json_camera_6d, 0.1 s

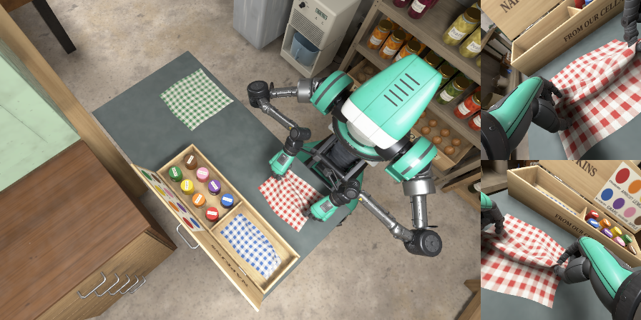R 168 69 1281, 5 47 88, -72 63 -29, 0, tips 16 39 124, 16 55 124, 7 44 67, -10 42 59, -21 41 53. L 292 204 1279, -11 25 96, 76 -60 24, 33, tips 15 -13 125, 15 -79 125, 6 -43 74, -10 -41 66, -21 -39 60. Base. Camera 1264, 5 -37 -93
{"right": {"position": [0.168, 0.069, 1.281], "rotation": [0.691, 0.621, -0.371, -0.721, 0.630, -0.288], "gripper": 0.000, "thumb": [0.016, 0.039, 0.124], "index": [0.016, 0.055, 0.124], "middle": [0.007, 0.044, 0.067], "ring": [-0.010, 0.042, 0.059], "little": [-0.021, 0.041, 0.053]}, "left": {"position": [0.292, 0.204, 1.279], "rotation": [-0.636, -0.762, 0.121, 0.763, -0.598, 0.245], "gripper": 0.033, "thumb": [0.015, -0.013, 0.125], "index": [0.015, -0.079, 0.125], "middle": [0.006, -0.043, 0.074], "ring": [-0.010, -0.041, 0.066], "little": [-0.021, -0.039, 0.060]}, "base": [0.000, 0.000, 0.000]}

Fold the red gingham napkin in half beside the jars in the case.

{"right": {"position": [0.168, 0.069, 1.281], "rotation": [0.691, 0.621, -0.371, -0.721, 0.630, -0.288], "gripper": 0.000, "thumb": [0.015, 0.040, 0.123], "index": [0.016, 0.052, 0.124], "middle": [0.007, 0.044, 0.067], "ring": [-0.010, 0.042, 0.059], "little": [-0.021, 0.041, 0.053]}, "left": {"position": [0.292, 0.205, 1.283], "rotation": [-0.637, -0.762, 0.121, 0.764, -0.601, 0.234], "gripper": 0.026, "thumb": [0.015, -0.018, 0.125], "index": [0.015, -0.074, 0.126], "middle": [0.006, -0.043, 0.074], "ring": [-0.010, -0.040, 0.065], "little": [-0.021, -0.039, 0.060]}, "base": [0.000, 0.000, 0.000]}
